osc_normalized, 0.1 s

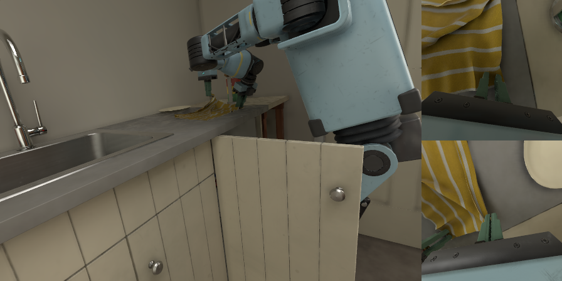R 599 -144 993, 2 6 -100, 95 -31 0, 2. L 418 -142 927, 48 -17 -86, -33 -94 0, 14. Base. Camera -97 839 1064, 57 -78 -26, -82 -56 -12

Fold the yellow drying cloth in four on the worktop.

[0.016, -0.003, -0.001, 0.011, -0.005, -0.098, 0.97, 0.000, 0.000, 0.000, 0.000, 0.000, 0.000, 0.74, 0.000, 0.000, 0.000]
